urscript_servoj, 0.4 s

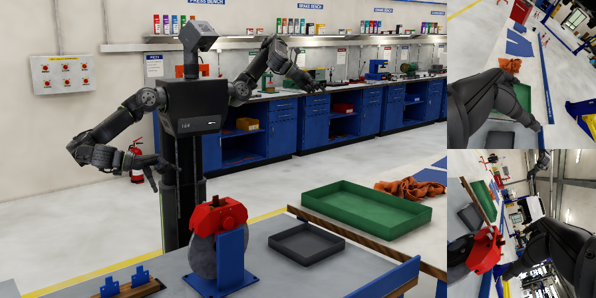R joints 17 59 -10 95 129 -64 -104, 506 -280 1118, 54 49 -69, -13 86 50, 60, tips 13 -10 103, 13 89 104, 5 36 63, -8 34 55, -18 32 51. L joints 25 133 -4 142 -101 80 15, 381 410 1346, 88 18 -43, 37 -84 39, 60, tips 13 10 103, 13 -89 104, 5 -37 62, -8 -34 55, -18 -32 51. Torso joints 845. Base. Camera 1657 -660 1526, -87 43 -25, 45 89 -2
servoj([0.2915, 1.0354, -0.1715, 1.6534, 2.2580, -1.1158, -1.8095]) # right
rq_move(65) # right
set_thumb([0.013, -0.010, 0.103]) # right
set_index([0.013, 0.089, 0.104]) # right
set_middle([0.005, 0.036, 0.063]) # right
set_ring([-0.008, 0.034, 0.055]) # right
set_little([-0.018, 0.032, 0.051]) # right
servoj([0.4376, 2.3245, -0.0660, 2.4795, -1.7641, 1.3915, 0.2585]) # left
rq_move(64) # left
set_thumb([0.013, 0.010, 0.103]) # left
set_index([0.013, -0.089, 0.104]) # left
set_middle([0.005, -0.037, 0.062]) # left
set_ring([-0.008, -0.034, 0.055]) # left
set_little([-0.018, -0.032, 0.051]) # left
set_torso([0.845])
set_base([0.000, 0.000, 0.0000])

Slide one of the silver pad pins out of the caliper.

servoj([0.3430, 0.9200, -0.2611, 1.5559, 2.1883, -1.1054, -1.8850]) # right
rq_move(131) # right
set_thumb([0.013, 0.003, 0.105]) # right
set_index([0.013, 0.074, 0.106]) # right
set_ring([-0.009, 0.034, 0.055]) # right
servoj([0.4258, 2.2200, -0.1427, 2.4374, -1.5319, 1.1180, 0.2169]) # left
rq_move(130) # left
set_thumb([0.013, -0.003, 0.105]) # left
set_index([0.013, -0.074, 0.106]) # left
set_ring([-0.008, -0.033, 0.055]) # left
